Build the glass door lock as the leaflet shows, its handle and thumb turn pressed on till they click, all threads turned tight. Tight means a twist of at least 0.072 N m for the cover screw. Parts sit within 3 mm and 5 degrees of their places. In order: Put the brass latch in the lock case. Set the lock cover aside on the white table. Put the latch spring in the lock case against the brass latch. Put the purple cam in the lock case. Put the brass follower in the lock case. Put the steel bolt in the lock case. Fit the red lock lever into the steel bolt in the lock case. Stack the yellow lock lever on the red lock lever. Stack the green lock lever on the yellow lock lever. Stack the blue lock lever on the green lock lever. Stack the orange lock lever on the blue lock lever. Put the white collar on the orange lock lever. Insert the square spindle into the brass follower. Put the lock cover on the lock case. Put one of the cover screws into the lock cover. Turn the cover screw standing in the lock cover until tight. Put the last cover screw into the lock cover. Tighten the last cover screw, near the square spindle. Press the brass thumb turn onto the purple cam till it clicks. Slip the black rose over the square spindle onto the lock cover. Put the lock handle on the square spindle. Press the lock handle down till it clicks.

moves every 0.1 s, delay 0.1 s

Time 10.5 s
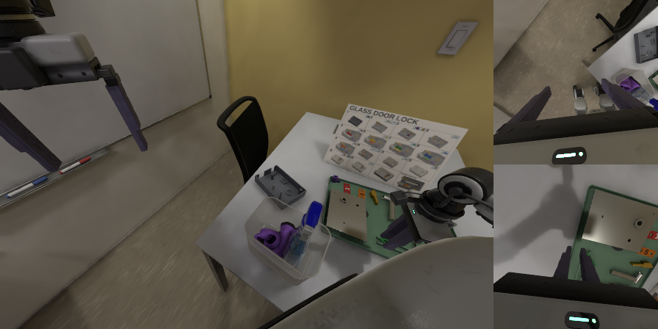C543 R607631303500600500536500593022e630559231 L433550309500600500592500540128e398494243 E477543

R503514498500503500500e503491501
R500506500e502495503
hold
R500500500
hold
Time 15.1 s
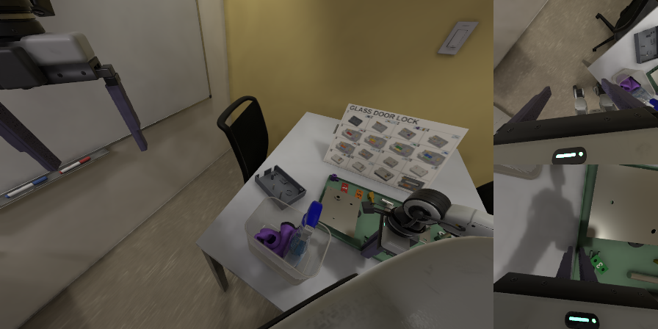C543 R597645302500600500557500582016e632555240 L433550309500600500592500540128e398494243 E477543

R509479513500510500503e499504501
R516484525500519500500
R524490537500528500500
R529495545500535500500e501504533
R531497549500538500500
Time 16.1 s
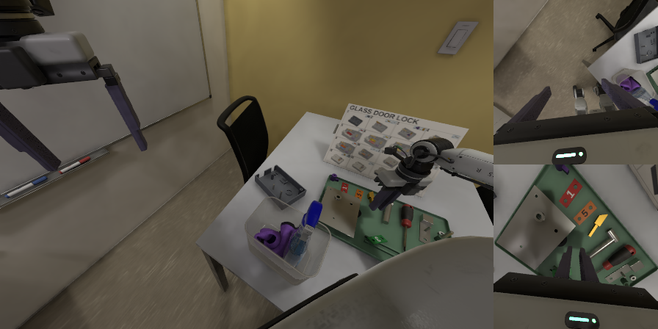C543 R621635340499600499600501497019e632546269 L433550309500600500592500540128e398494243 E477543

R516509525501519499500e490490529
R508509514501510499500
R504507504500504499500
R502503500
hold
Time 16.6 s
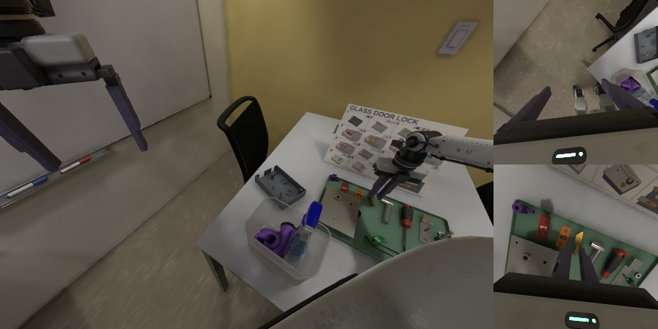C543 R628638352500600500594500465019e627540283 L433550309500600500592500540128e398494243 E477543

hold
hold
hold
R500504499
R501508499501500501500
R501512499
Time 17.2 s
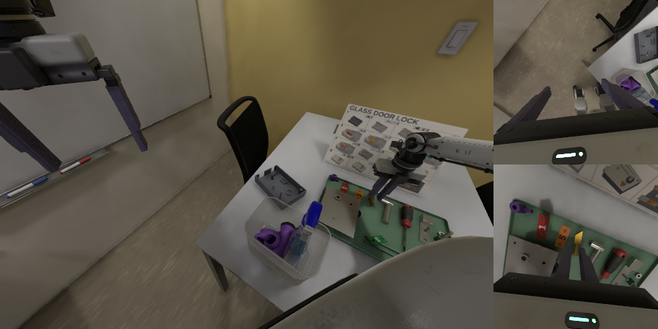C543 R628639351500600500594500466019e627540283 L433550309500600500592500540128e398494243 E477543

R500514499
R500511499
R500506500500500500481
R500503500
R500501500
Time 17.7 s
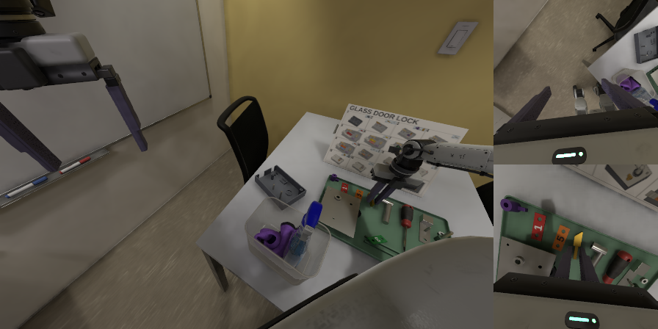C543 R629645351499600500594501465019e626540285 L433550309500600500592500540128e398494243 E477543

hold
hold
hold
R500499500
R500495500
R500488500
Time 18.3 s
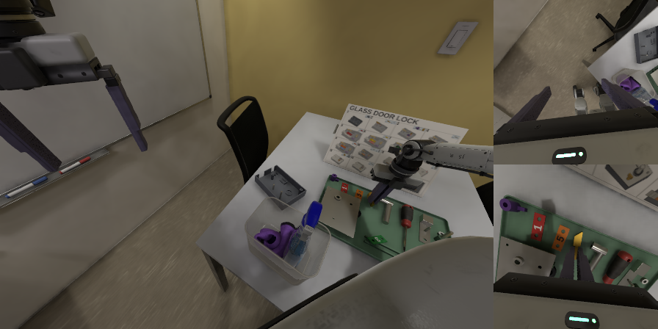C543 R629645351499600500594501465007e626540285 L433550309500600500592500540128e398494243 E477543

R500480500
R498474501
R491473504500498500500
R482477507500495500500
R468485513500490499500
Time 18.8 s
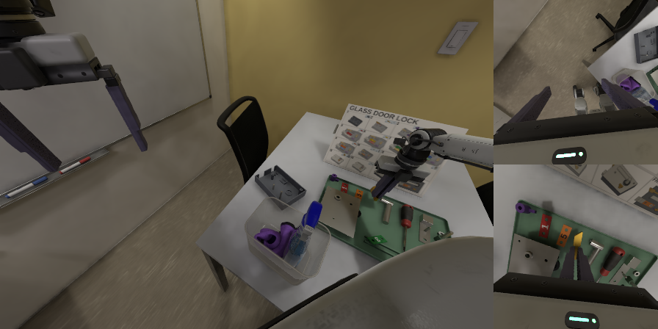C543 R627634352499600501594501467007e628540281 L433550309500600500592500540128e398494243 E477543

R456493518500487499500
R448498521499485500500
R446499522500484501500
R446499523500484501500
R446500522500485500500
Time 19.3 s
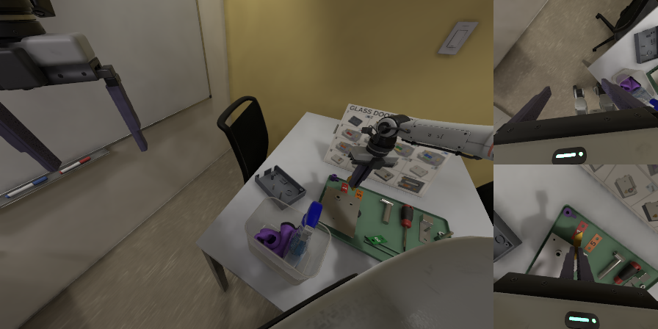C543 R604630361500600500600500490007e622538292 L433550309500600500592500540128e398494243 E477543

R445500522500484500500
R445499522501484500500
R446499522501484501500
R446500522500484501500
R446500523500484500500
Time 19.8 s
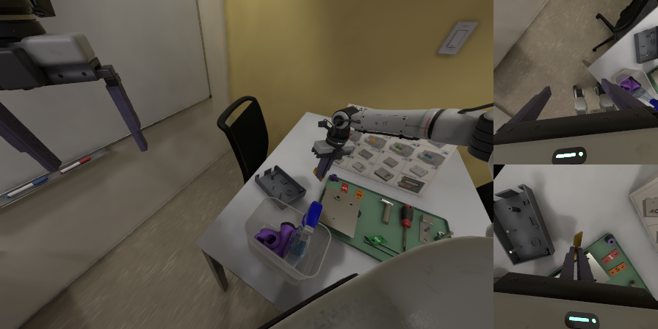C543 R574630373500600500598500520007e606537310 L433550309500600500592500540128e398494243 E477543

R446499523501485500500
R446499522501485500500
R449501521501485500500
R458505518501487500500
R469509513501491500500
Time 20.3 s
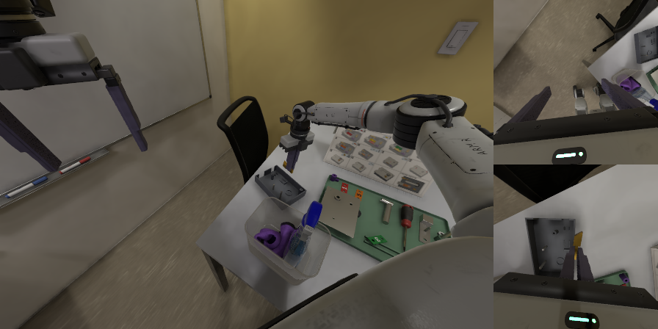C543 R545630385500600500588500548007e581540323 L433550309500600500592500540128e398494243 E477543

R483509508501495501500
R494508503
R499505501
R500501500500500500500
hold
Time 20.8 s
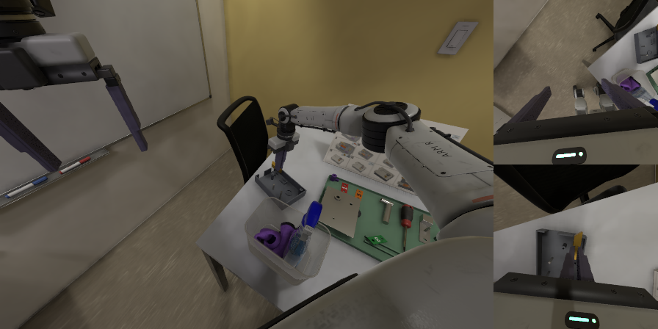C543 R535634388499600500583500555007e571544326 L433550309500600500592500540128e398494243 E477543

hold
hold
hold
R500500500501500500500
R500501500503500501500
R500502499503500501500
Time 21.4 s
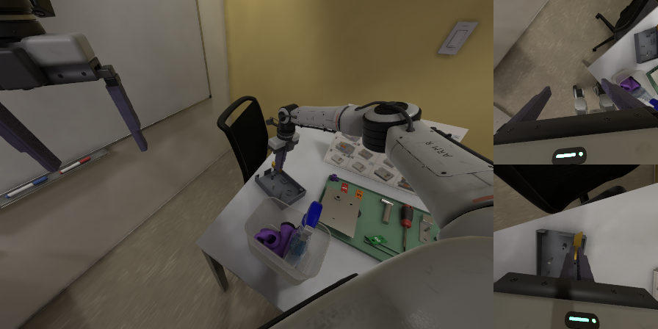C543 R536634388499600501583500556007e571544326 L433550309500600500592500540128e398494243 E477543

R499503499502500501500
R499505500
R500506500
R500505500
R500507500
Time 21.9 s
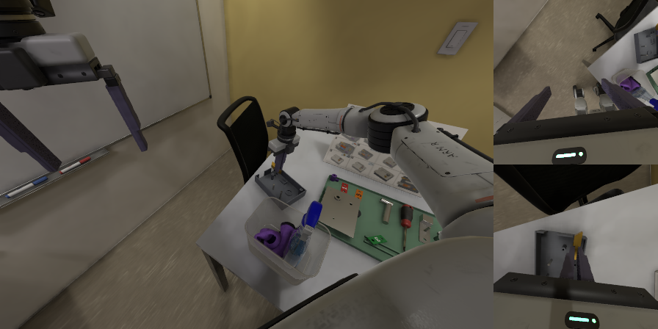C543 R535636389498600504583499555007e574544325 L433550309500600500592500540128e398494244 E477543

R500510500
R500501500
hold
R500500500
R500500499500500500500
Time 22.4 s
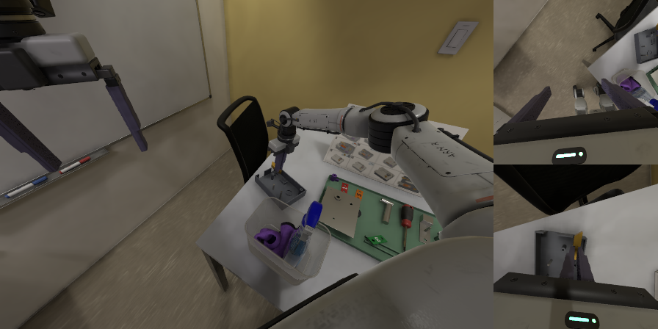C543 R535636388498600504583499555007e574544325 L433550309500600500592500540128e398494243 E477543

hold
hold
R500501500
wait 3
R501501499
hold
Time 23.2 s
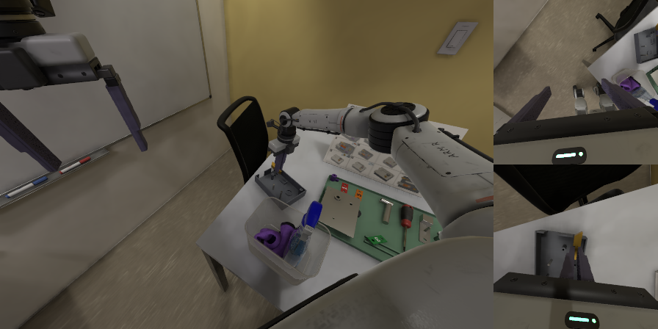C543 R535636388498600504583499555007e574544325 L433550309500600500592500540128e398494243 E477543

R501501499
R502501500
hold
R501501501
hold
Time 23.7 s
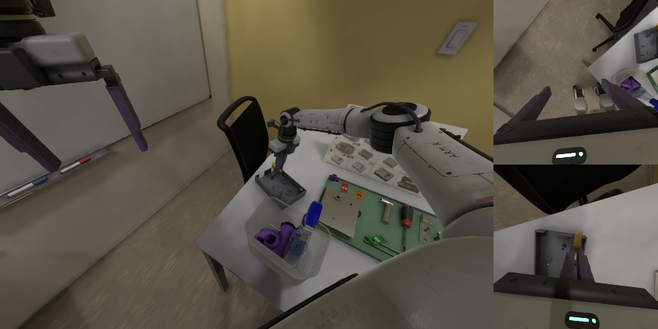C543 R536636388498600504583499556007e575544325 L433550309500600500592500540128e398494243 E477543

R499501501
hold
R498501501
R498501500
R498501499
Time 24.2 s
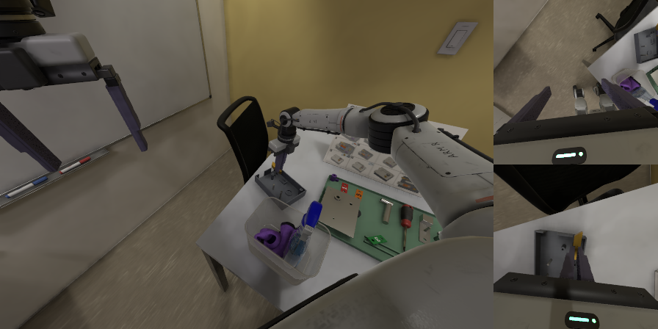C543 R536636388498600504583499555007e574544325 L433550309500600500592500540128e398494244 E477543

R499501498
R500501498
R501501499
R502500501
R501499502
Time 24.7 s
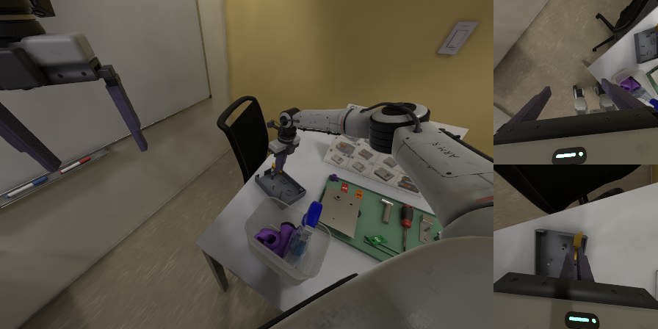C543 R536637388498600504583500556007e575544325 L433550309500600500592500540128e398494243 E477543

R501499503
hold
R500499503
R500499502
hold
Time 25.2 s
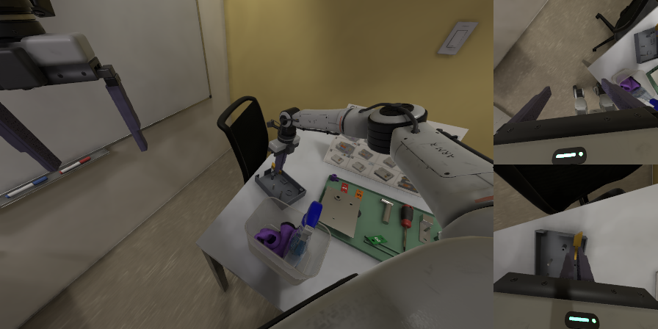C543 R535636388498600503583500556007e574544325 L433550309500600500592500540128e398494243 E477543

R501500500
hold
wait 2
R501500500
R501502500
R501504500
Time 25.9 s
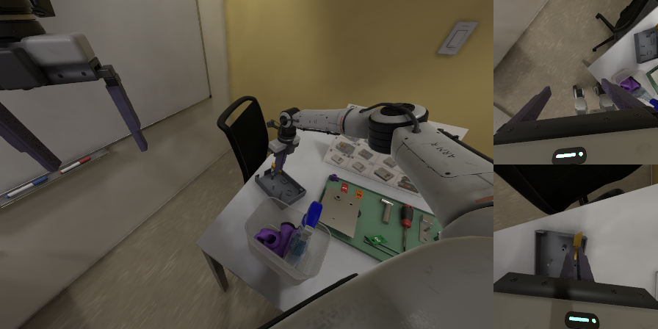C543 R536637388498600504583500556007e574544325 L433550309500600500592500540128e398494243 E477543

R501505501
R501505501
R501506500
R501506500
R501506500
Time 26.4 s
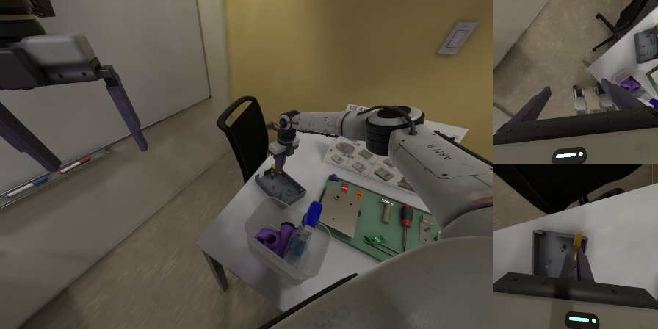C543 R536639388498600504583500556007e574545325 L433550309500600500592500540128e398494243 E477543

R501505501
R501505501500500500500
R501505501
R501505500
R501506500
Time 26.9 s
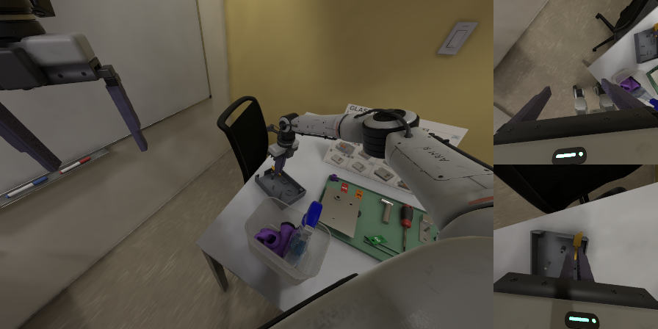C543 R536642388498600503583500556007e573547325 L433550309500600500592500540128e398494244 E477543

R501508500
R500500500
hold
R500500501
hold
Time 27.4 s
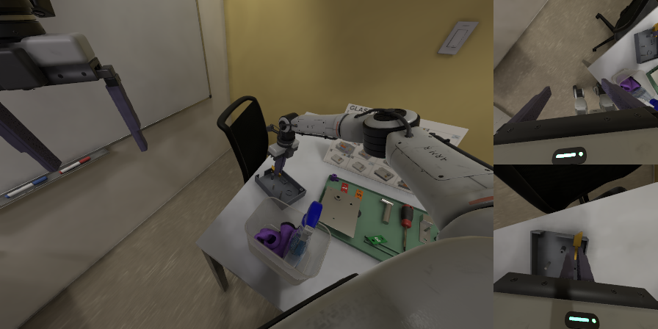C543 R536641388498600503583500556007e573547325 L433550309500600500592500540128e398494243 E477543

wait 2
R501498501
R501495501
R501489501
R501484501
R501484501
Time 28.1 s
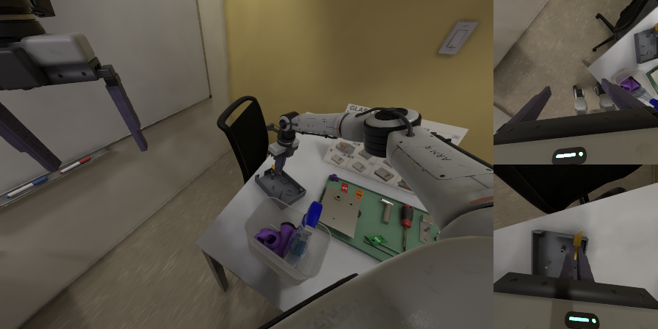C543 R536640388498600503583500556007e573546325 L433550309500600500592500540128e398494243 E477543

R501487501
R500492501501501499500
hold
hold
hold
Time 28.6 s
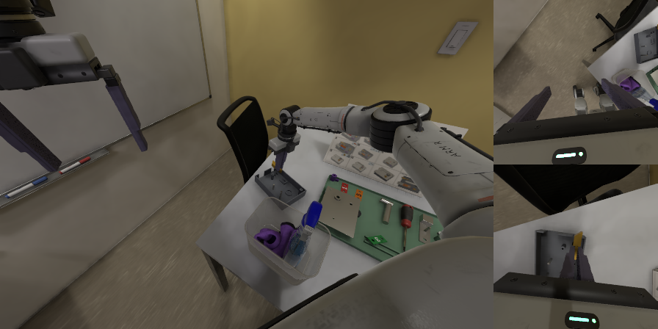C543 R536634388499600504583499555007e575543325 L433550309500600500592500540128e398494243 E477543

hold
R500500499499500500500
R499501498
R498503499499500500500
R499504500
R500504500
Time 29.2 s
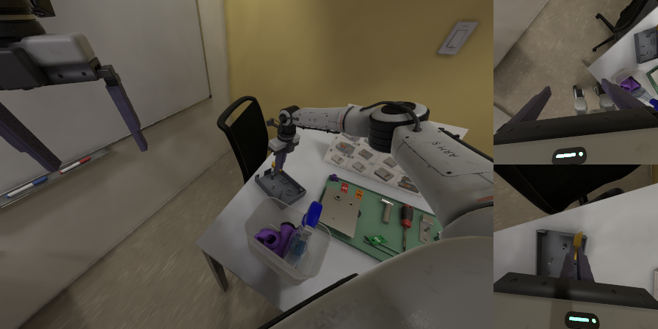C543 R535635388499600503583499555007e574544325 L433550309500600500592500540128e398494243 E477543

R500504500
R500505500
R500505500
R500505500
R500505500
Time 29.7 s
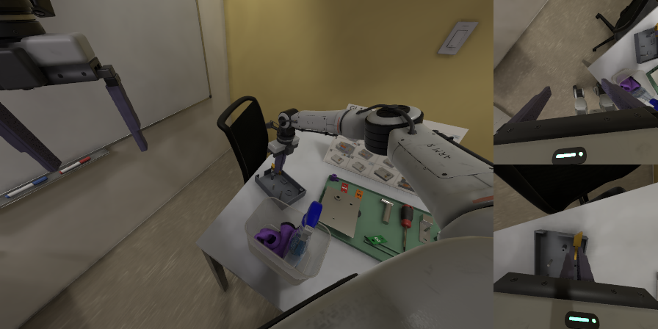C543 R535638388499600503583500555007e573545325 L433550309500600500592500540128e398494243 E477543

R500505500
R500504500
R499504500
R499505500
R500505500
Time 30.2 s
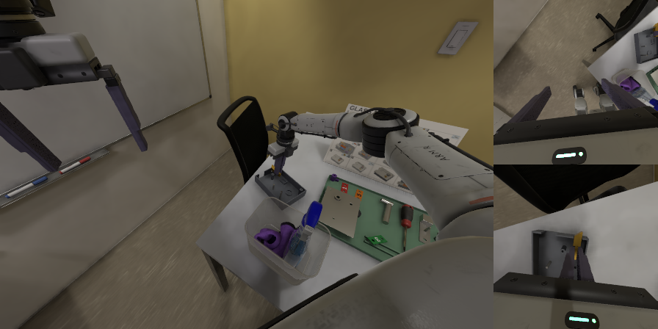C543 R535641388499600503583500555007e572547325 L433550309500600500592500540128e398494243 E477543

R500505500
R500504500
R500504500
hold
hold
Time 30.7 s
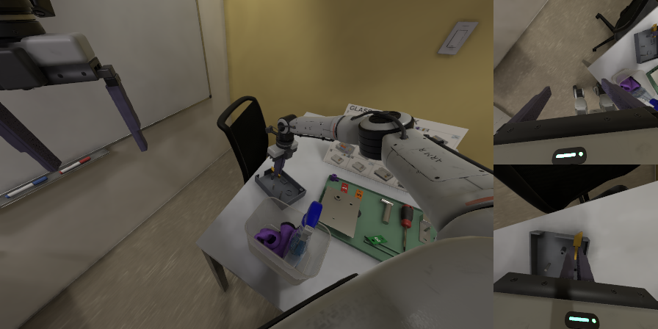C543 R535643388499600503583500555007e571548325 L433550309500600500592500540128e398494243 E477543

hold
R500501500500500500510
R500501500500500500506
hold
hold
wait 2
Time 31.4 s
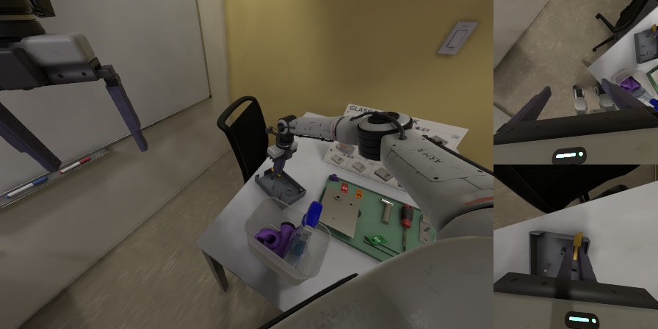C543 R535644388499600503583500555013e571549325 L433550309500600500592500540128e398494243 E477543

R501497500
R501492501
R501486500
R502479498500498500500
R510478493499495500521
R521481487499492500500
